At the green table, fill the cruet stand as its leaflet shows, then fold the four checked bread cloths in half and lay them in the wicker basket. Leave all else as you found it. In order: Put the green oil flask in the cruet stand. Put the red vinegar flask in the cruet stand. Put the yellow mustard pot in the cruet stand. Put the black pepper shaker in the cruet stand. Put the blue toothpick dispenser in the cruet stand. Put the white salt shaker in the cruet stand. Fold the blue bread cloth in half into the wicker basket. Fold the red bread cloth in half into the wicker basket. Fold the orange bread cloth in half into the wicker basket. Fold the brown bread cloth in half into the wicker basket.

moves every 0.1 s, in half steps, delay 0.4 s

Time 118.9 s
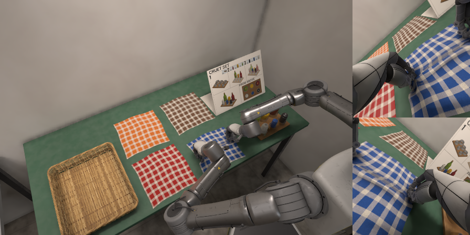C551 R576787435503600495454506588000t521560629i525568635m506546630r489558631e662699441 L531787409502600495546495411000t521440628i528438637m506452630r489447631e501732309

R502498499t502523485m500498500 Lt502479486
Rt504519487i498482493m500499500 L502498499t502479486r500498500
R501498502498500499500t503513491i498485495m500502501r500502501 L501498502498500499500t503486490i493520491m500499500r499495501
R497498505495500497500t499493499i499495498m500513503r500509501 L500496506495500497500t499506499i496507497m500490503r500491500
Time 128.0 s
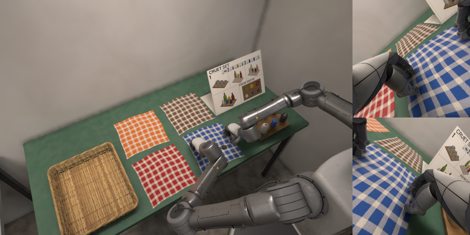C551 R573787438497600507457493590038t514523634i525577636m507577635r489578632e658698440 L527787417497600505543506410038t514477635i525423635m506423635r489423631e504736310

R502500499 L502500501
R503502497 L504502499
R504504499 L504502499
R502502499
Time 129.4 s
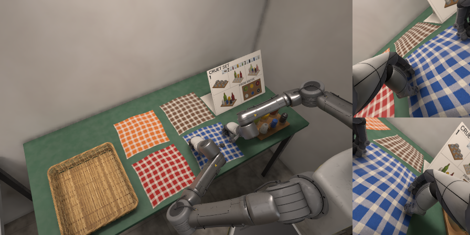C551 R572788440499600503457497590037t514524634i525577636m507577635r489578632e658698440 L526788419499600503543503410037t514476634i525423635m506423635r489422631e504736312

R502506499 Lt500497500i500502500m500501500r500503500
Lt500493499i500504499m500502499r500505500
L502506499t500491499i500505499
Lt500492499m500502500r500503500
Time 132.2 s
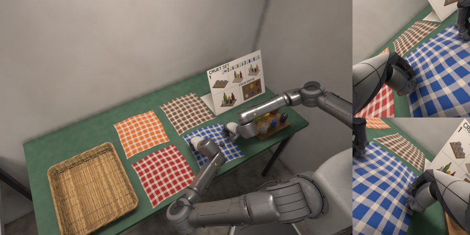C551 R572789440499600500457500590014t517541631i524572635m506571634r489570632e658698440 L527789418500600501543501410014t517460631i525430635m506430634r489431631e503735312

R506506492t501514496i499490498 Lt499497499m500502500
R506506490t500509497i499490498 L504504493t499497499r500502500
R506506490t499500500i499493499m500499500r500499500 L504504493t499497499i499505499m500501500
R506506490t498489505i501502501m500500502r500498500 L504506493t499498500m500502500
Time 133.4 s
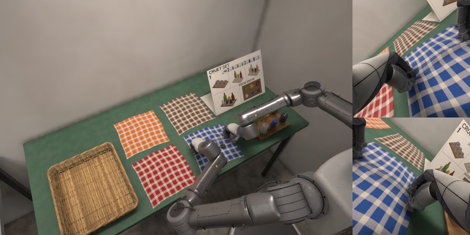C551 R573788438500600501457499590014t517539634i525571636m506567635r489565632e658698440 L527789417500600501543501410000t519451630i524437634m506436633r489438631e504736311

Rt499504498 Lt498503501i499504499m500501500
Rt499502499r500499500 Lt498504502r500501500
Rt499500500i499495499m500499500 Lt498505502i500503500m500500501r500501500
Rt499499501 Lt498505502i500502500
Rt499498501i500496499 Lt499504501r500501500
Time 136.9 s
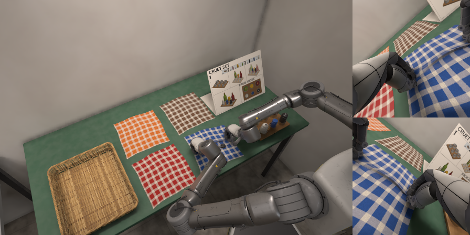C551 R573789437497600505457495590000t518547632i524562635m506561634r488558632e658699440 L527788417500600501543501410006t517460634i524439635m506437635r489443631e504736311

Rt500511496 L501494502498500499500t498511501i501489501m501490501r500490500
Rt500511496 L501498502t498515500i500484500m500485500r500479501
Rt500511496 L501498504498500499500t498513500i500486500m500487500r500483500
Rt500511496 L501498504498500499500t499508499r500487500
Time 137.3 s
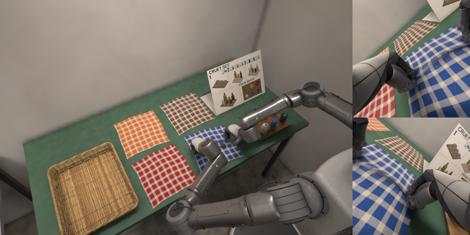C551 R573789437497600505457495590000t518547633i524562635m506562635r488558632e658699440 L528787416500600500543500410007t517461634i525438635m506437635r489443631e503735311

Rt500510495 L499498504496500499500i500497500
Rt500510495
Rt500510495 L501498502498500499500
Rt500511496
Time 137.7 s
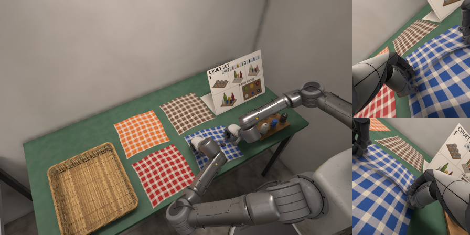C551 R573789437497600505457495590000t518547633i524563635m506562635r488558632e658699440 L527787417501600498543498410038t514476635i525422636m507422635r489423632e503734313

Rt501511496m500496499
Rt501511496 L502498499
Rt500511496
Rt500511496
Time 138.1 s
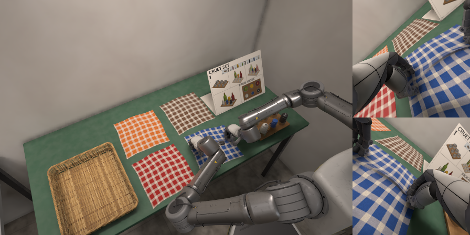C551 R573789437497600505457495590000t518547632i524562634m506561634r488558632e658699440 L527787418502600496543496410040t514477634i525422636m507421635r489421631e502734314

Rt500511496
Rt500511496 L502502499
Rt500511496 L502508501
Rt500511495 L502510501
Rt500510495 L502510499
Rt500510495 L502510499501500502500
Rt500511496
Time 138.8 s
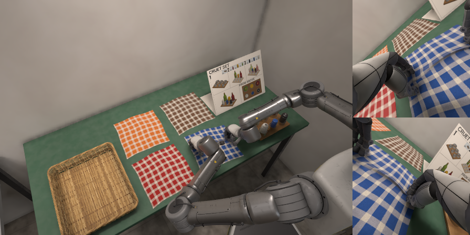C551 R573789437497600505457495590000t518547633i524562635m506562635r488558632e658699440 L527788418502600496543496410040t514477634i525422636m507421635r489421631e503734314

Rt500511496 L502508499i500498500
Rt500511496 L502506499
Rt500511496 Li500497500m500497500
Rt500511496 L502504499i500496501m500497501
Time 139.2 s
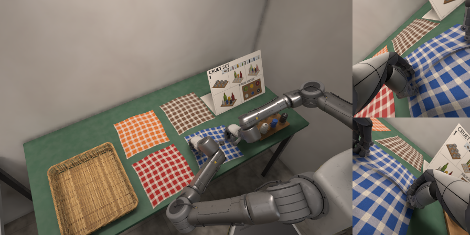C551 R573789437497600505457495590000t518547632i524562635m506562635r488558632e658699440 L527788418501600497543497410038t514477634i525423635m507423635r489421631e503735314

Rt500511496
Rt500511495 Lm500497501
Rt500510495 Li501495501
Rt500510495 Lm500496501
Rt500511496
Rt500511496 Li501494501
R503506497t500511496 L502504499t500499500i501497501m500499501r500502500
Rt500511496 L501502498t500497500i500500501r500504500
Rt500511496 L503502497t501490499i500504500m500502500r500506500
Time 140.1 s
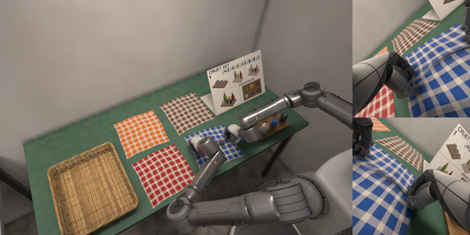C551 R573789437497600505457495590000t518547632i524562635m506562635r488558632e658699440 L527788418501600497543497410039t514477634i525423635m506422635r489421631e503735314

Rt500511496 L503504495t501484497i499508499m500504499
Rt500511496 L505504495t501483496i499510497m500506498r500504500
Rt500511496 L506504492t500488497i499511498m500506499r500503500
Rt500510496 Lt500493498i500509498m500505499r500503500
Rt500510496 L504502493t499496499i500506499m500504500r500503500
Rt500510495 Lt499497500i500505499m500503500r500503500
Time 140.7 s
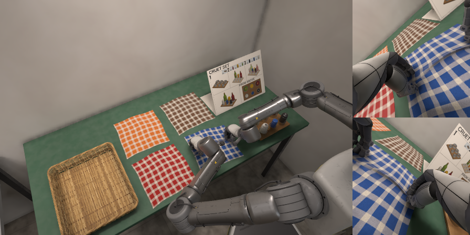C551 R573789437497600505457495590000t518547632i524562635m506561635r488558632e658699440 L527788418501600497543497410026t516466632i525424635m506424635r489427631e503735314

Rt500510495 L504504493t499498500i500505499m500503500r500503500
Rt500511496 Lt499498500i500504500r500503500
Rt500511496 L504504493t499497500i500504500m500504500r500503500
Rt500511496 L506504492t499497499r500503500
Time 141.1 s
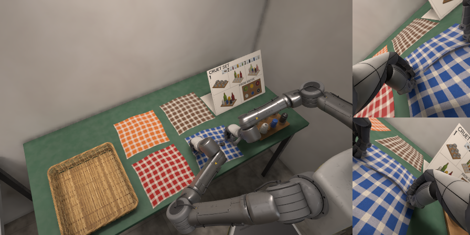C551 R573789437497600505457495590000t518547632i524562635m506561635r488558632e658699440 L527789417501600497543497410010t518457630i524432634m506430634r489430631e503735313

Rt500511496 L506504492t499496499i499505499m500503500
Rt500511496 L504504493t499496499i499506499m500503500r500503500
Rt500511496 L504504493t499496499
Rt500511496 L504504493t499495499i500506499m500503500
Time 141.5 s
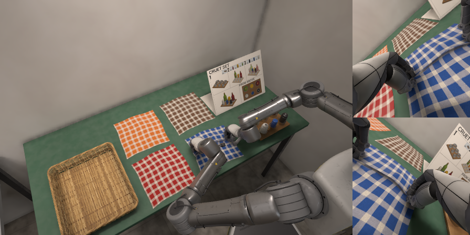C551 R573789437497600505457495590000t518547632i524562635m506561635r488558632e658699440 L528789416501600497543497410005t518455631i524435634m507433634r489434631e503735312

Rt500511496 L504506491t499495498i500507498m500503500r500502500
Rt500511495 L504506491t499494498i499508498
Rt500510495 L504506493t499495498i499507498r500502500
Rt500510495 Lt499497499
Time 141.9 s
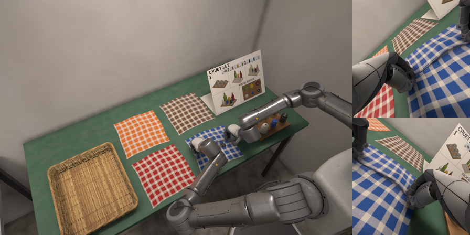C551 R573789437497600505457495590000t518547632i524562635m506561635r488558632e658699440 L528789416501600497543497410002t518454631i524436634m507435634r489437631e503735312

Rt500511496 Lt499498500i500505499r500502500
Rt501511496 Lt499500500i500504499m500501500
Rt501511496 Lt499501500
Rt500511496 Lt499502501i500503499
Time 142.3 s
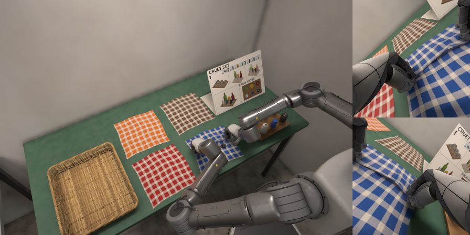C551 R573789437497600505457495590000t518547632i524562634m506561635r488558632e658699440 L528789415501600497543497410001t518454631i524437634m507437634r489439631e503735311

Rt500511496 Lt499503501i500502500m500500501
Rt500511496 Lt499500500i499503499
Rt500511496 L505506495502500499500t500493498i499505499m500502500
Rt500511496 L505504495502500501500t501489497i499508498m500503499
Rt500511496 L503504495502500501500t500489497
Rt500511495 L503504497502500501500t500490496i499508497m500504498r500501500
Rt500511495 L503506497502500501500t501489496i499509497r500502500
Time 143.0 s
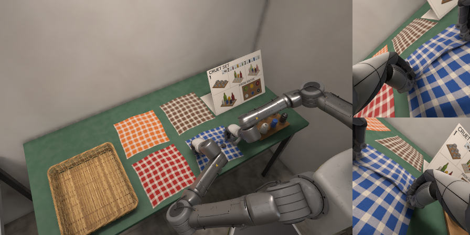C551 R573789437497600505457495590000t518547632i524562635m506561635r488558632e658699440 L528789415501600497543497410004t517458632i525438634m507437635r489441631e503736311

Rt500510495 L505504495505500503500t500489496
Rt500511496 L505504495t500490496
Rt500511496 L505506495502500501500t500490496
Rt500511496 Lt500490496
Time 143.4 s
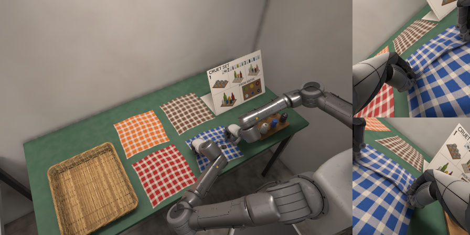C551 R573789437497600505457495590000t518547632i524562635m506561635r488558632e658699440 L528789415500600500543500410001t518455632i525438635m507439634r489441631e504736310

Rt500511496 L503504497t500490496
Rt500511496 Lt500490496
Rt500511496 Lt500490496
Rt500511496 Lt500490496
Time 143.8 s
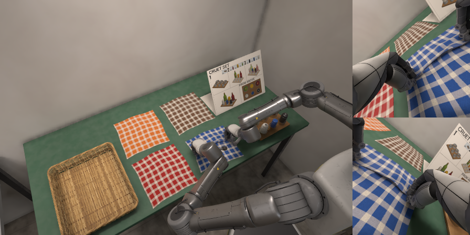C551 R573789437497600505457495590000t518547632i524562635m506561635r488558632e658699440 L528789414498600503543504410000t518455632i525438635m507439634r489443631e505737308

Rt500511495 Lt500490496
Rt500511495 Lt500490496
Rt500510495 Lt500490496
Rt500511496 Lt500490496
R505504496t500511496 L503502497t500490496
R505502496t500511496 L503500497t500490496
R503500497t500511496 L503498497t500490496
R503496497t500510496 L503494497t500490496
R503492497t500510496 L503490497t500490496
R503486497t500510496 L504486499t500490496
R504482499t500510496i499492498m500497499 L502482499t500490496
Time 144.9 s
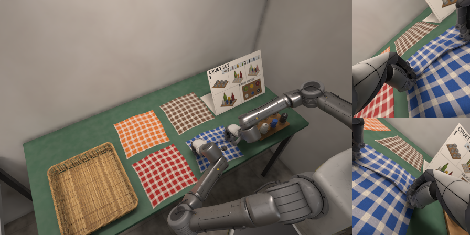C551 R573789437497600504457495590000t518547632i524562635m506561635r488558632e658698440 L528788414499600503543503410000t518454632i525438635m507439634r489443631e505737308

R502482499t500510496 L502480499t500490496
R502482499t500510496r500499500 L502480499t500490496
R502478499t500511496i499492497m500497499 L502478499t500490496
R502476499t501511496 L502476499t500490496
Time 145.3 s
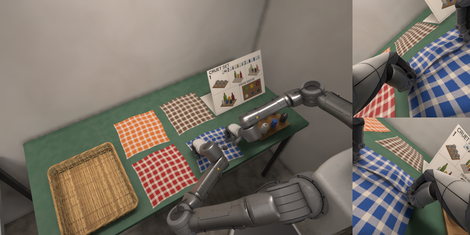C551 R573786437497600504457495590000t518548632i524562635m506560634r488558632e658697441 L529786414499600503543503410000t518454632i525439635m507439634r489443631e504736308

R502476499t501511496i499491497 L502476499t500490496
R501478498t501511495m500496498r500499500 L504478499t500490496
R501482498t501511495 L502482499t500490496
R504486499t501511496 L502484499t500490496
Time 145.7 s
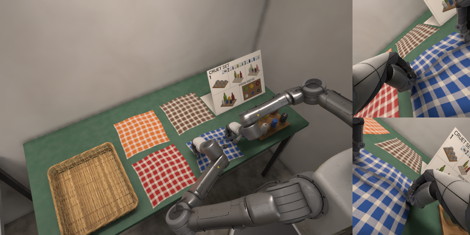C551 R573782437498600504457495590000t518548632i525561635m506559635r488557632e658694441 L529782414498600503543503410000t518454632i525439635m507439634r489443631e503734309

R504490499t501512496 L502488499t500490496
R502492499t501512496 Lt500490496
R502496499t501512496 Lt500490496
Rt501512495r500499500 Lt500490496
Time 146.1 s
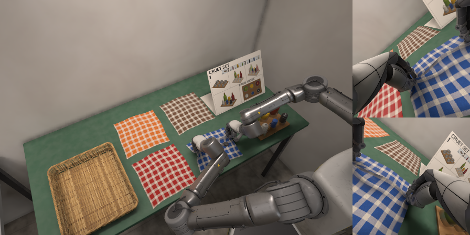C551 R573779437498600504457495590000t518548632i525561635m506559634r488556632e659692442 L529778414499600503543503410000t518454632i525439635m507439634r489443631e502733310

Rt501512495 Lt500490496
Rt501512495i498490496m500495498 Lt500490496
Rt501512495 L503496497t500490496
R502494499t501512495 L503494497t500490496
R502488499t501512495 L502490499t500490496
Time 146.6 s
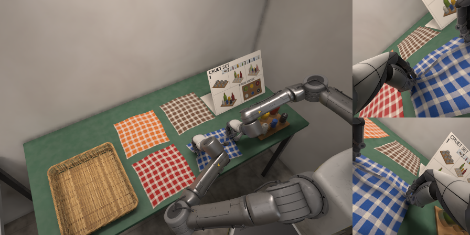C551 R573778437498600504457495590000t518548633i525561635m506559635r488555632e659691442 L529778414499600503543503410000t518454632i525439635m507439634r489443631e502733310

R502484499t501512495 L502484499t500490496
R502480499500498500500t501512495 L502478499t500490496
R502476499t501512495 L502474499t500490496
R500472500t501512495 L502470499t500490496
R500466500502498499500t501512495 L502466499500498500500t500490496e491484511
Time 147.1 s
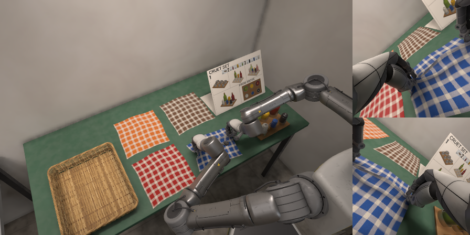C551 R573776437498600504457495590000t518548633i525561635m507559635r488555632e659690442 L529776414499600503543503410000t518454632i525439635m507439634r489443631e501732310

R501462502t501512495 L502464499t500490496e489482513
R501458502500498500500t501512495 L502458499501498502500t500490496e489482513
R501458502t501512495 L502458499t500490496e491484513
R501456502500498500500t501512495 L502456501500498500500t500490496e491482513
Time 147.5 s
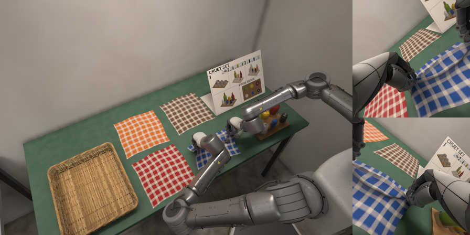C551 R573771437498600505456495590000t518548633i525561635m507559635r488555632e659686443 L529770414499600503544503410000t518454632i525439635m507439634r489443631e500730311

R500458500t501512495 L502456501500498500500t500490496e492482515
R501456502500498500500t501512495 L502456499500498500500t500490496e492482515
R501458502500498500500t501512495 L504458499500498500500t500490496e491484513
R501456502500496500500t501512495 L502456499t500490496e492482515
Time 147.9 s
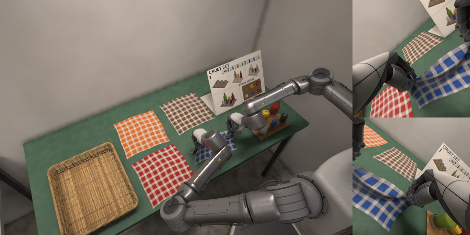C551 R572762438498600505455495589000t518548633i525561635m507559635r488555632e660680444 L528762415498600503545504411000t518454632i525439635m507439634r489443631e497726313

R500456500t501512495 L502456499501498502500t500490496e492482515
R501456502500498500500t501512495 L502456499t500490496e492480517
R501458502t501512495 L502456499500498500500t500490496
R501458502500498500500t501512495 L502456499500498500500t500490496
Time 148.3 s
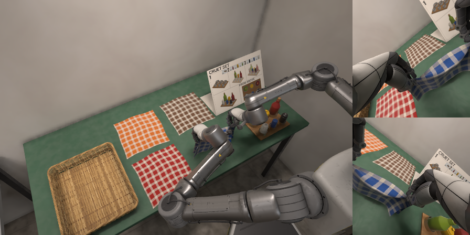C551 R572753439498600505453495588000t518548633i525561635m507559635r488555632e662674444 L528753415498600504546504411000t518454632i525439635m507439634r489443631e496722316

R501458502t501512495 L502458499500496500500t500490496
R501458502500498500500t501512495 L502458501t500490496
R501462502500498500500t501512495 L504462501t500490496
R501466502t501512495 L504466499t500490496
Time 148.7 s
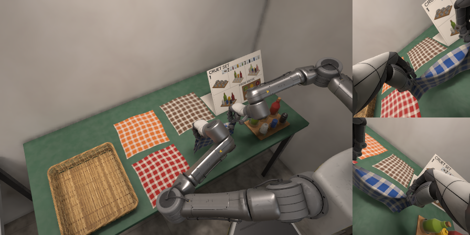C551 R571745439498600505452495588000t518548633i525561635m507559635r488555632e663669445 L528744415498600504547505412000t518454632i525439635m507439634r489443631e494718318

R500470500t501512495 L502470499502498501500t500490496
R502476499500498500500t501512495 L502474499t500490496
R502480499t501512495 L502480499t500490496
R502484499t501512495 L504484499t500490496
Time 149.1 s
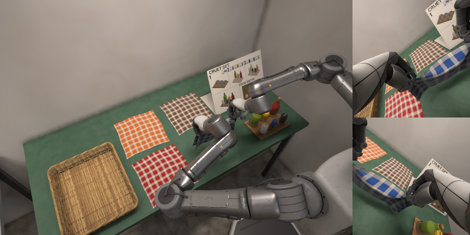C551 R571737440498600505451495587000t518548633i525561635m507559635r488555632e664664444 L528737415498600504548505413000t518454632i525439635m507439634r489443631e493714321

R502488499t501512495 L504488499t500490496
Rt501512495 Lt500490496
Rt501512495 L501496498t500490496
Rt501512495 Lt500490496
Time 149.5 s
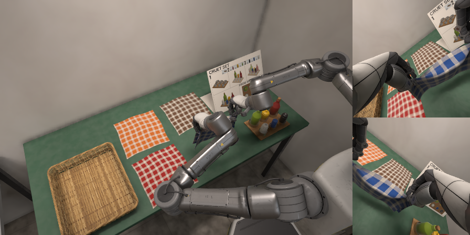C551 R571733440498600505450495586000t518548633i525561635m507559635r488555632e665662444 L528733415497600505549506413000t518454632i525439635m507439634r489443631e492713322

Rt501512495 Lt500490496
Rt501512495 Lt500490496
Rt501512495 Lt500490496
Rt501512495 Lt500490496
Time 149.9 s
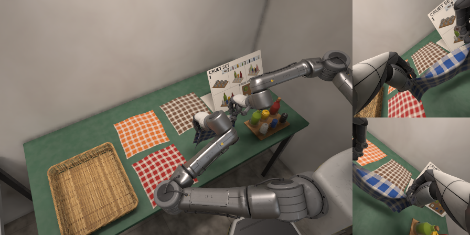C551 R570732440498600505450495586000t518548633i525561635m507559635r488555632e665661444 L528732415497600505549506413000t518454632i525439635m507439634r489443631e492712323

R504492499t501512495 L504492499t500490496
R504486499t501512495 L504486499t500490496
R504478499t501512495 L502478499t500490496
R503474497t501512495 L502474499t500490496
R501476498t501512495 L504474499t500490496
R502480499t501512495 L504478499t500490496
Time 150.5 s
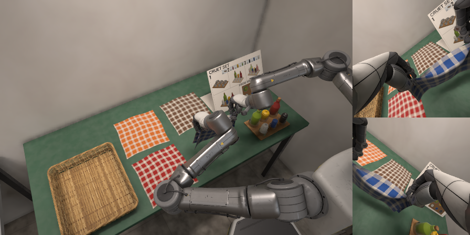C551 R571731440498600505450495586000t518548633i525561635m507559635r488555632e665660444 L528731415497600505549506413000t518454632i525439635m507439634r489443631e492712323

R504486499t501512495 Lt500490496
Rt501512495 L501494498t500490496
Rt501512495 Lt500490496
Rt501512495 Lt500490496
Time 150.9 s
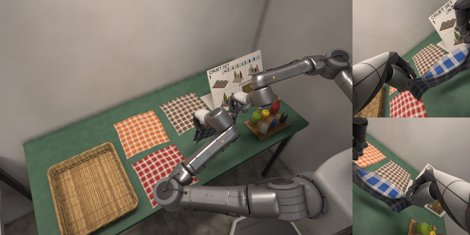C551 R571726440498600505450495587000t518548633i525561635m507559635r488555632e665658444 L528726415497600505549506413000t518454632i525439635m507439634r489443631e491709325

Rt501512495 Lt500490496
Rt501512495 Lt500490496
Rt501512495 Lt500490496
Rt501512495 Lt500490496 B500504500
Rt501512495 Lt500490496 B500510500
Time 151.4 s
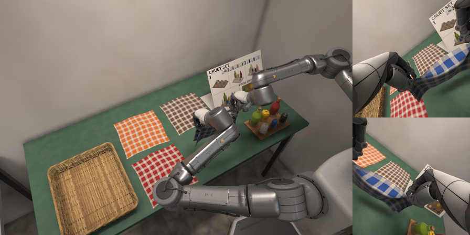C551 R571726440498600505450495587000t518548633i525561635m507559635r488555632e666657444 L528726415497600505549506413000t518454632i525439635m507439634r489443631e491709324

R499498498t501512495 Lt500490496 B499516500
Rt501512495 Lt500490496 B499521500
Rt501512495 Lt500490496 B499527500
Rt501512495 Lt500490496 B499533500
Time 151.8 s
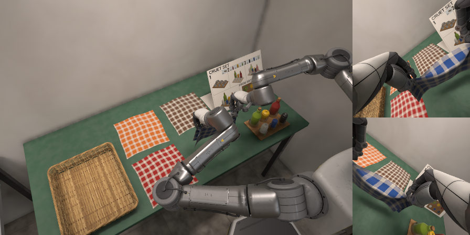C551 R570726440498600505450495587000t518548633i525561635m507559635r488555632e664657443 L527725415497600505549506413000t518454632i525439635m507439634r489443631e490709324

Rt501512495 Lt500490496 B498539500
Rt501512495 Lt500490496 B498544501
Rt501512495 Lt500490496 B498548501
Rt501512495 Lt500490496 B498552500
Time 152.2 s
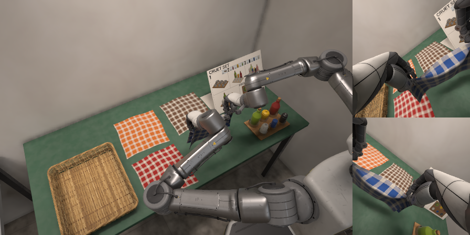C551 R559726435498600505450495586000t518548633i525561635m507559635r488555632e654657439 L517726410497600505549506413000t518454632i525439635m507439634r489443631e480709319

Rt501512495 Lt500490496 B498556500
Rt501512495 Lt500490496 B498560500
Rt501512495 Lt500490496 B497562501
Rt501512495 Lt500490496 B497565500
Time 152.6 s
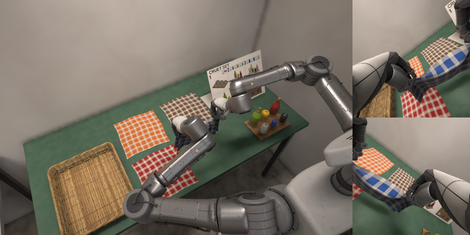C551 R541726427498600505450495586000t518548633i525561635m507559635r488555632e635657431 L498726402497600505549506413000t518454632i525439635m507439634r489443631e461709311

Rt501512495 Lt500490496 B497567500
Rt501512495 Lt500490496 B498569500
Rt501512495 Lt500490496 B497569501
Rt501512495 Lt500490496 B497569501
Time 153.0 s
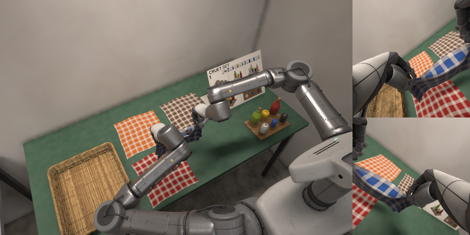C551 R516726416498600505450495586000t518548633i525561635m507559635r488555632e611657420 L474726392497600505549506413000t518454632i525439635m507439634r489443631e437709300

Rt501512495 Lt500490496 B497569501
Rt501512495 L506496498t500490496 B497569500
Rt501512495 Lt500490496 B497567500
Rt501512495 Lt500490496 B498566500
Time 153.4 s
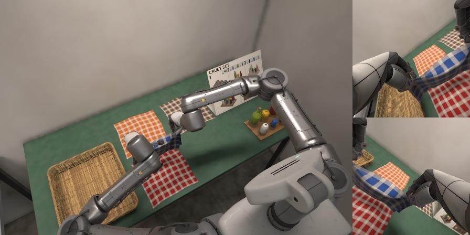C551 R489726405498600505450495586000t518548633i525561635m507559635r488555632e584657409 L447726380497600505550505413000t518454632i525439635m507439634r489443631e410709289

Rt501512495 Lt500490496 B498563501
Rt501512495 Lt500490496 B498561501
Rt501512495 Lt500490496 B497557500
Rt501512495 Lt500490496 B498553500
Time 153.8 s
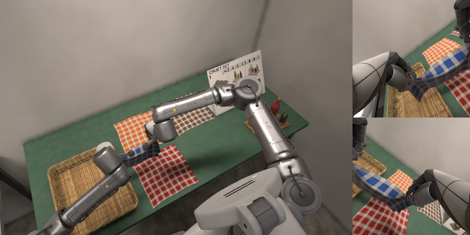C551 R466726394498600505450495586000t518548633i525561635m507559635r488555632e564657400 L424726369497600505550506413000t518454632i525439635m507439634r489443631e390709280

Rt501512495 Lt500490496 B498550500
Rt501512495 Lt500490496 B498545500
Rt501512495 Lt500490496 B498540500
Rt501512495 Lt500490496 B499535501
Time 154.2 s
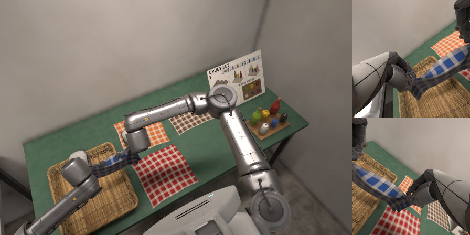C551 R440726383498600505450495586000t518548633i525561635m507559635r488555632e535657388 L398726358497600505550506413000t518454632i525439635m507439634r489443631e362709267

R506498498501500502500t501512495 Lt500490496 B499530500
Rt501512495 Lt500490496 B499524500
Rt501512495 Lt500490496 B499518500
Rt501512495 Lt500490496 B499512500
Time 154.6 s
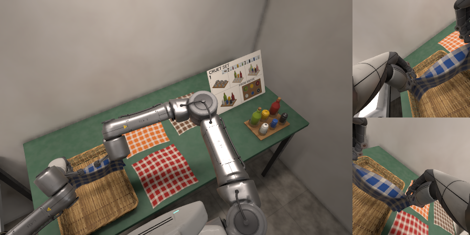C551 R424726376498600505450495586000t518548633i525561635m507559635r488555632e519657381 L382726351497600505550506413000t518454632i525439635m507439634r489443631e345709260

Rt501512495 Lt500490496
Rt501512495 Lt500490496
Rt501512495 Lt500490496
Rt501512495 Lt500490496
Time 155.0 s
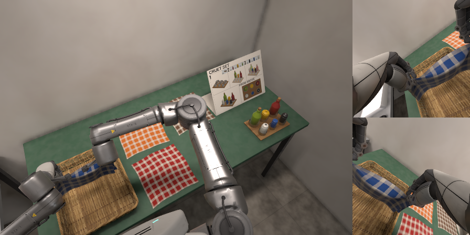C551 R416726373498600505450494586000t518548633i525561635m507559635r488555632e512657377 L374726348497600505550506413000t518454632i525439635m507439634r489443631e338709257

Rt501512495 Lt500490496
Rt501512495 Lt500490496
Rt501512495 Lt500490496
Rt501512495 Lt500490496
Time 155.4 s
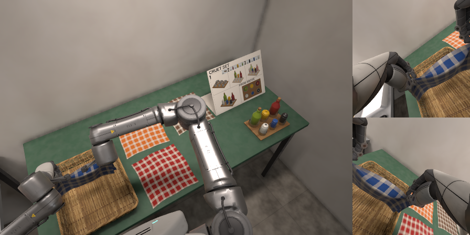C551 R417726373497600505450494586000t518548633i525561635m507559635r488555632e512657377 L375726348497600505550506413000t518454632i525439635m507439634r489443631e338709257

Rt501512495 Lt500490496
Rt501512495 Lt500490496
Rt501512495 Lt500490496
Rt501512495 Lt500490496
